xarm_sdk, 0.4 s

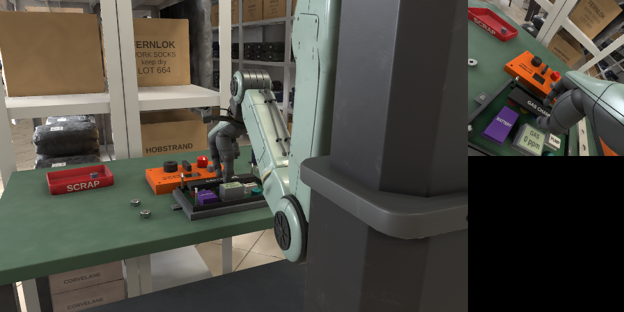R 524 3 57, 0 -1 -100, 100 5 0, 18, tips 19 30 148, 20 80 150, 9 54 76, -13 52 68. Base. Camera -326 281 367, 90 -33 -28, -34 -94 0
arm.set_servo_cartesian([524.2, 2.9, 57.2, 179.9, 0.4, 93.0])
arm.set_gripper_position(132)
arm.move_thumb(19.4, 30.2, 148.3)
arm.move_index(20.3, 80.3, 149.7)
arm.move_middle(8.5, 54.2, 75.7)
arm.move_ring(-13.4, 52.2, 67.7)
base.move(0.0, 0.0, 0.0)

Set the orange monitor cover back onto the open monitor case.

arm.set_servo_cartesian([574.0, 20.8, 82.2, 179.9, 0.4, 93.0])
arm.set_gripper_position(306)
arm.move_thumb(19.3, 13.6, 148.3)
arm.move_index(19.5, 98.4, 149.7)
arm.move_middle(7.5, 53.1, 87.5)
arm.move_ring(-13.3, 49.6, 77.7)
